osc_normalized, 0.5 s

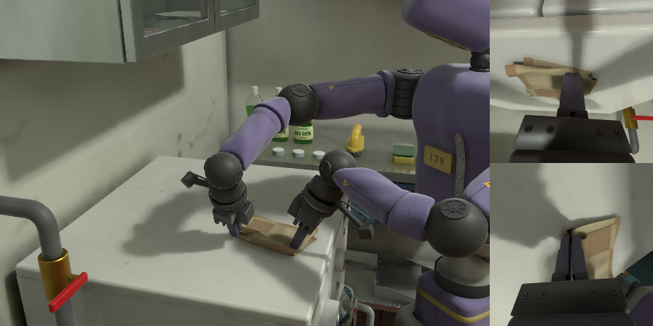R 431 -211 872, -29 -36 -89, -77 -47 44, 2. L 351 -112 869, 23 -33 -91, 83 56 0, 0. Camera 813 580 1358, -42 -83 -37, -89 46 -2

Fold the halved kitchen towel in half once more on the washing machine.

[0.000, 0.000, 0.000, 0.000, 0.000, 0.000, 1.00, 0.014, 0.013, -0.013, 0.000, 0.000, 0.000, 1.00]
